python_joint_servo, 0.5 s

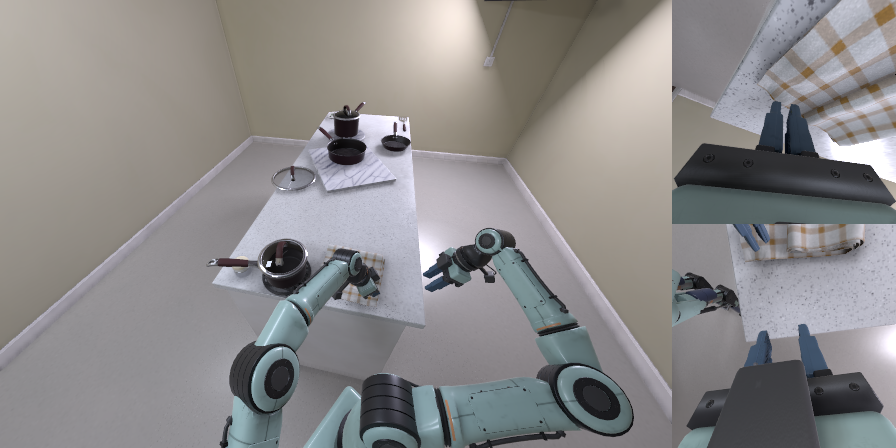R joints -32 -67 -56 102 -47 90 -68, 45 -541 1008, 37 23 -90, 54 -84 0, 37. L joints -53 74 28 55 -21 57 -47, 172 -433 943, -24 -39 -89, 86 -51 0, 10. Torso joints 332. Camera 10 -61 1623, 48 -54 -69, -75 -67 0
right.servo_j([-0.553, -1.161, -0.985, 1.772, -0.828, 1.567, -1.184])
right.gripper.move(0.037)
left.servo_j([-0.924, 1.297, 0.491, 0.951, -0.360, 0.988, -0.812])
left.gripper.move(0.010)
torso.move(0.332)

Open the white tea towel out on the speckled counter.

left.servo_j([-1.030, 1.158, 0.298, 1.189, -0.359, 0.740, -0.327])
left.gripper.move(0.023)
